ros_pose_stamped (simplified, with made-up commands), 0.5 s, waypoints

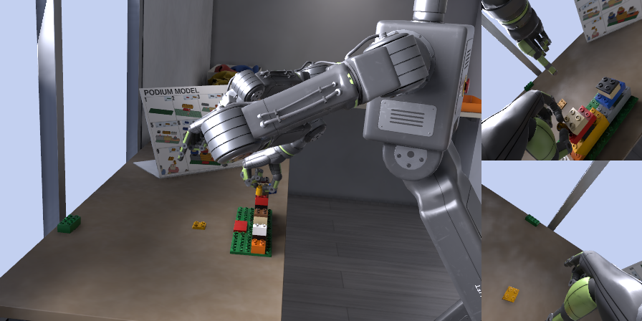R 518 39 901, -1 1 -100, 98 21 -1, 72, tips 15 -12 123, 15 106 124, 6 43 74, -10 41 66, -21 39 59. L 349 60 854, 5 -6 -100, -100 -4 -5, 5, tips 18 -31 108, 20 -57 106, 7 -45 63, -10 -43 56, -22 -41 51. Base. Camera -128 1256 1293, 39 -88 -27, -91 -42 6
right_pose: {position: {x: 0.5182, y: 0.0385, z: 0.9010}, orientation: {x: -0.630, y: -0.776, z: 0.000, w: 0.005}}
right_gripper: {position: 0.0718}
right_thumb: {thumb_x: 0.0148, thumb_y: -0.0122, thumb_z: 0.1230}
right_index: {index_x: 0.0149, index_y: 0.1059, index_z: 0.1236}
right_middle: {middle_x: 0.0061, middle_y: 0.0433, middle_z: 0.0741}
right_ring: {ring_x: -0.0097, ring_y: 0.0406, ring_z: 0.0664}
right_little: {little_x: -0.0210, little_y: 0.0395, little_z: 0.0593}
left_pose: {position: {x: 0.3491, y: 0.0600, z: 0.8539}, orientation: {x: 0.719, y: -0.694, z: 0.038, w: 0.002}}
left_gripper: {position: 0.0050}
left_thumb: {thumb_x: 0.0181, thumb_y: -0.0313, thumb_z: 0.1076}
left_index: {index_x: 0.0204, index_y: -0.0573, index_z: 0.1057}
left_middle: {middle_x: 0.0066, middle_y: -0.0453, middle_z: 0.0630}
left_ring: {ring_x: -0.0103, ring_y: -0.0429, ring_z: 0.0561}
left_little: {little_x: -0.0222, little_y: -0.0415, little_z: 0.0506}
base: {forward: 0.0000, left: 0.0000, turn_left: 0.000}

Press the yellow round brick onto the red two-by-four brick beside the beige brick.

right_pose: {position: {x: 0.5187, y: 0.0387, z: 0.9005}, orientation: {x: -0.630, y: -0.777, z: -0.002, w: 0.005}}
right_gripper: {position: 0.0719}
right_thumb: {thumb_x: 0.0148, thumb_y: -0.0123, thumb_z: 0.1229}
right_index: {index_x: 0.0156, index_y: 0.1060, index_z: 0.1236}
right_middle: {middle_x: 0.0060, middle_y: 0.0433, middle_z: 0.0746}
right_ring: {ring_x: -0.0097, ring_y: 0.0406, ring_z: 0.0658}
right_little: {little_x: -0.0216, little_y: 0.0395, little_z: 0.0597}
left_pose: {position: {x: 0.3473, y: 0.0592, z: 0.8399}, orientation: {x: 0.719, y: -0.695, z: 0.026, w: -0.001}}
left_gripper: {position: 0.0000}
left_thumb: {thumb_x: 0.0203, thumb_y: -0.0507, thumb_z: 0.0966}
left_index: {index_x: 0.0223, index_y: -0.0407, index_z: 0.0961}
left_middle: {middle_x: 0.0066, middle_y: -0.0454, middle_z: 0.0629}
left_ring: {ring_x: -0.0104, ring_y: -0.0431, ring_z: 0.0560}
left_little: {little_x: -0.0212, little_y: -0.0415, little_z: 0.0516}
base: {forward: 0.0001, left: -0.0001, turn_left: -0.001}
